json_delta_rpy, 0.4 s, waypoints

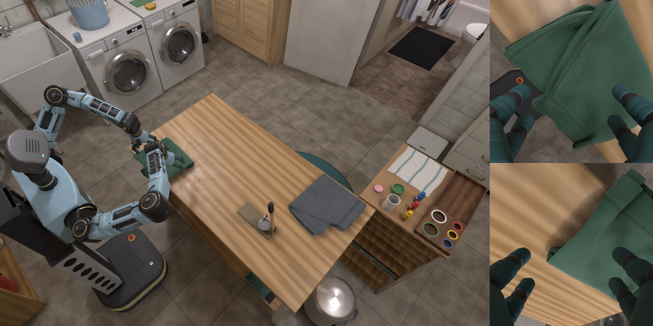R 513 -92 133, 30 11 -95, -62 78 -10, 83, tips 19 -49 131, 19 50 131, -19 50 131, -19 -50 131. L 480 88 136, 13 1 -99, 83 -55 11, 83, tips 19 50 131, 19 -50 131, -19 -49 131, -19 49 131. Base. Camera 202 -930 1334, 40 41 -82, 72 -69 1

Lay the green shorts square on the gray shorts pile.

{"right": {"position": {"x": -8.4, "y": 9.8, "z": -1.6}, "rotation": {"roll": -5.5, "pitch": 11.8, "yaw": 25.6}, "thumb": {"thumb_x": 0.0, "thumb_y": -0.2, "thumb_z": 0.0}, "index": {"index_x": 0.0, "index_y": 0.1, "index_z": -0.3}, "middle": {"middle_x": 0.0, "middle_y": 0.3, "middle_z": 0.0}, "ring": {"ring_x": 0.0, "ring_y": -0.3, "ring_z": 0.0}}, "left": {"position": {"x": 1.3, "y": -1.7, "z": -5.6}, "rotation": {"roll": -0.3, "pitch": 5.5, "yaw": 18.0}, "grip": 0.75, "thumb": {"thumb_x": 0.0, "thumb_y": 0.2, "thumb_z": 0.0}, "index": {"index_x": 0.0, "index_y": -0.4, "index_z": 0.0}, "middle": {"middle_x": 0.0, "middle_y": -0.2, "middle_z": -0.3}, "ring": {"ring_x": 0.0, "ring_y": 1.0, "ring_z": -0.4}}, "base": {"forward": 0.0, "left": 0.1, "turn_left": 0.0}}
